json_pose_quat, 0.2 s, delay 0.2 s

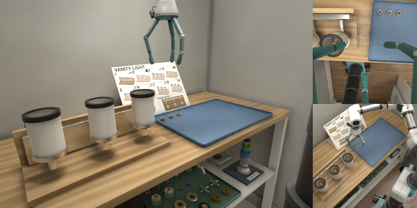R 503 -205 310, 0 0 -100, -62 -78 0, 100, tips 0 -57 199, 49 28 199, -49 29 199. Base. Camera 36 349 369, 66 -69 -30, -73 -68 -3
{"arm": {"position": [0.503, -0.205, 0.310], "rotation": [0.001, 0.944, -0.330, 0.001], "gripper": 0.100, "thumb": [0.000, -0.057, 0.199], "index": [0.049, 0.028, 0.199], "middle": [-0.049, 0.029, 0.199]}, "base": [0.000, 0.000, 0.000]}

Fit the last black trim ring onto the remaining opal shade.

{"done": true}
